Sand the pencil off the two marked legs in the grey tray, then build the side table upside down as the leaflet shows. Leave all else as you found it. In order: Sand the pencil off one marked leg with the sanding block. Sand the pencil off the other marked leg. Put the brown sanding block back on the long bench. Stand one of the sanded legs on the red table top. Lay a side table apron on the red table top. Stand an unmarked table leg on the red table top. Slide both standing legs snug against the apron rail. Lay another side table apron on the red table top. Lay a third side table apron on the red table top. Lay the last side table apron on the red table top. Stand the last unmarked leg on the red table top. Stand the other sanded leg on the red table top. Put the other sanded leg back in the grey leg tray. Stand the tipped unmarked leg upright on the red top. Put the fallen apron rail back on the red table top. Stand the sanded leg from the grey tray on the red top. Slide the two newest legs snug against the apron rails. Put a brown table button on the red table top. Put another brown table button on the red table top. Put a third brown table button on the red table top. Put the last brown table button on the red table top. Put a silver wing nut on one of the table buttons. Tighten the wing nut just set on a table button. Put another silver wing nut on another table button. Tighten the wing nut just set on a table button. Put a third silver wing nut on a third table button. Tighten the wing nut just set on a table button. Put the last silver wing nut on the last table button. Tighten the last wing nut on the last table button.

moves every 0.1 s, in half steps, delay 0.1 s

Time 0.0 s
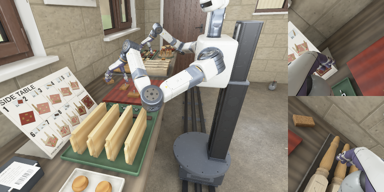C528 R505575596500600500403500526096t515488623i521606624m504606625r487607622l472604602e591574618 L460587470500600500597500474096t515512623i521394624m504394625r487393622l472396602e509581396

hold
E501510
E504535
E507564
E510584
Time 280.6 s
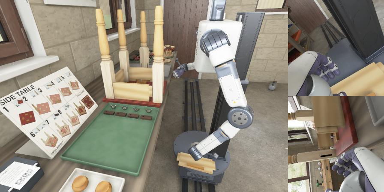C528 R575606556501453412419551472040t515519624i521574625m504574625r488575621l472577609e666590575 L591715435516597518467522408036t515478625i521428625m504427625r487427622l472425609e609604393

R540590430504484480500
R536596434506486478500
R532600438508488476500
R526604442510490474500
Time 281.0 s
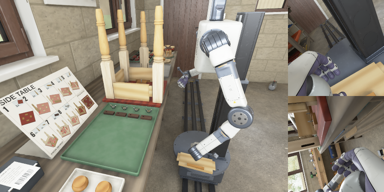C528 R583624542503454411429562466040t515519624i521574625m504574625r488575621l472577609e667591571 L591715435516597518467522408036t515478625i521428625m504427625r487427622l472425609e609604393

R518606446512492474500
R512610450514496472500
R506612454516498470500
R502614458518500468500
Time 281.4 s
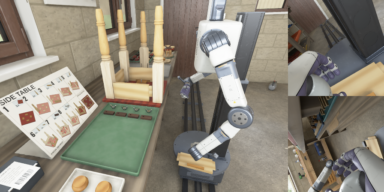C528 R586645532499461408443576468040t515519624i521574625m504574625r488575621l472577609e664595569 L591715435516597518467522408036t515478625i521428625m504427625r487427622l472425609e609604393

R498614460518502466500
R492612462520504466500
R488612462520506466500
R484610464522508466500
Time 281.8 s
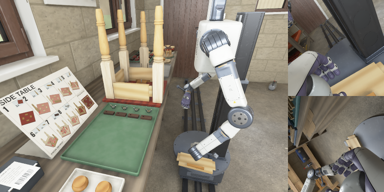C528 R585668524490473404462590478040t515519624i521574625m504574625r488575621l472577609e658600565 L591715435516597518467522408036t515478625i521428625m504427625r487427622l472425609e609604393

R484612462522510466500
R482608462524510466500
R482600462522512468500
R484580468518510474500
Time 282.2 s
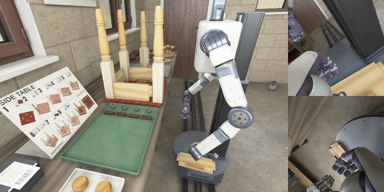C528 R581690516480490403482598493040t515519624i521574625m504574625r488575621l472577609e651607560 L591715435516597518467522408036t515478625i521428625m504427625r487427622l472425609e609604393

R488558476514508480500
R494532488
R498512494
hold
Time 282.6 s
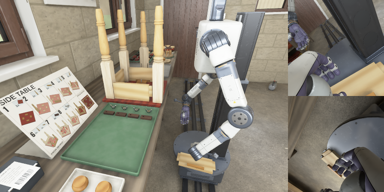C528 R579700512475499403493600501040t515519624i521574625m504574625r488575621l472577609e645610556 L591715435516597518467522408036t515478625i521428625m504427625r487427622l472425609e609604393

hold
hold
R500504500e502504506 L500504500
R500516500e502516506 L500516500e500518500
R500534500e500534504 L500534500e500534500
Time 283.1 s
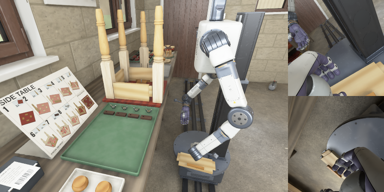C528 R579701512475500403493600502040t515519624i521574625m504574625r488575621l472577609e645611556 L591716435516597518467522408036t515478625i521428625m504427625r487427622l472425609e609605393

R500550500e496546500 L500550500e498548504
R500560500e492552496 L500560500e494556508
R500556500e494550496 L500556500e496552506
R500550500e498548498 L500550500e498548502
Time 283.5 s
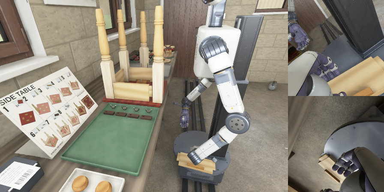C528 R579711512475500403493600502040t515519624i521574625m504574625r488575621l472577609e644619556 L591725434516597518467522408036t515478625i521428625m504427625r487427622l472425609e609613393

R500542500e504544502 L500542500e502544496
R500532500e512540506 L500532500e508538490
hold
hold
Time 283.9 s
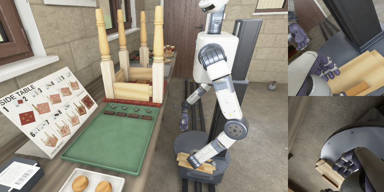C528 R579718512475500403493600502040t515519624i521574625m504574625r488575621l472577609e644627556 L591733435516597518467522408036t515478625i521428625m504427625r487427622l472425609e609621393

hold
hold
hold
L498516502
